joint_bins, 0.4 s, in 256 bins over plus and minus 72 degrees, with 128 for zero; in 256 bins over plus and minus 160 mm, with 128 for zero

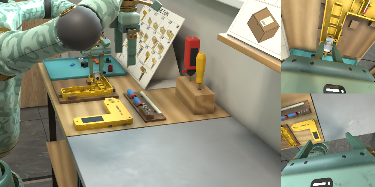R joints 146 57 -100 115 -106 128 -167, 441 -262 261, 0 1 -100, 0 -100 -1, 110. L joints 101 54 -87 120 -129 111 -60, 472 225 52, 0 0 -100, -100 1 0, 26. Torso joints 178. Base. Camera 95 -1418 616, 30 88 -36, 95 -32 2

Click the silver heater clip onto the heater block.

128 128 128 128 128 128 128 255 127 128 128 128 127 127 128 47 128 128 128 128
